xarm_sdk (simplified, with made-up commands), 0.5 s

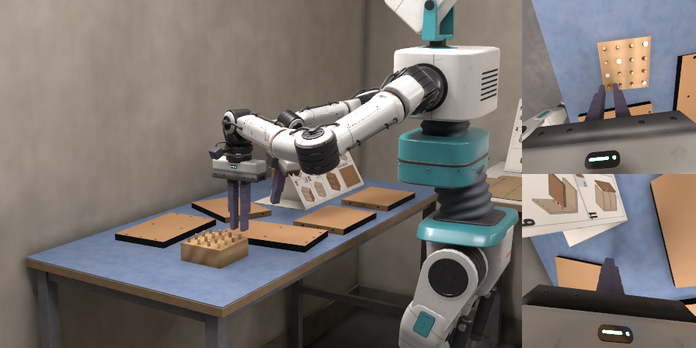R 556 -29 47, 29 -19 -94, -78 51 -35, 0. L 438 378 82, 0 0 -100, 100 -2 0, 18. Base. Camera -519 1967 605, 48 -85 -21, -87 -49 0
right.set_servo_cartesian([556.1, -29.1, 46.7, -159.7, -0.1, -123.3])
right.set_gripper_position(0)
left.set_servo_cartesian([437.8, 378.4, 82.3, 179.9, -0.1, 88.9])
left.set_gripper_position(120)
base.move(0.0, 0.0, 0.0)

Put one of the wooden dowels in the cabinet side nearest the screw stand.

right.set_servo_cartesian([556.1, -29.2, 46.4, -159.7, -0.2, -123.3])
left.set_servo_cartesian([437.3, 377.6, 62.7, 180.0, -0.1, 88.9])
left.set_gripper_position(0)
